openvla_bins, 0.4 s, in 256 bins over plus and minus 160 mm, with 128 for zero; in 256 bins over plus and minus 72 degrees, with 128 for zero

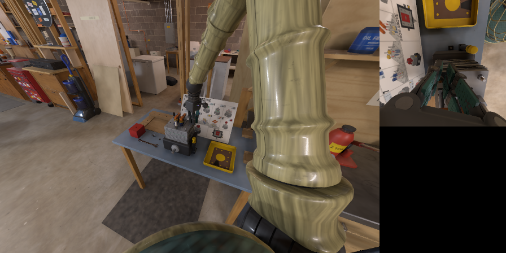R 23 -38 803, 0 78 62, -65 47 -59, 12. Base. Head -32 38. Camera 681, 0 -79 -62

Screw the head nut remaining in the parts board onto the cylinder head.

123 130 126 128 168 160 51 128 128 128 128 128
